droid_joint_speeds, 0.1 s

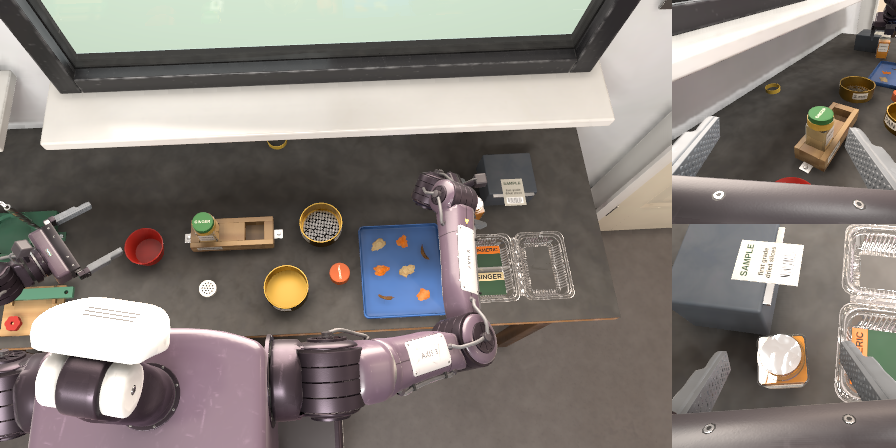R joints 14 53 -13 78 -51 -71 -46, 492 -586 89, 13 -63 -77, -98 -22 1, 96. L joints 24 97 -75 121 21 28 -128, 421 236 222, 58 -78 -25, -81 -56 -15, 110. Torso joints 780. Base. Camera -5 -229 1309, 36 -2 -93, -5 -100 0

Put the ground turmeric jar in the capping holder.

[0.10, 0.05, -0.34, -0.26, 0.40, 0.25, -0.17, 0.29, 0.00, 0.00, 0.00, 0.00, 0.01, 0.00, 0.00, 0.00, 0.000, 0.000, 0.000, 0.00]
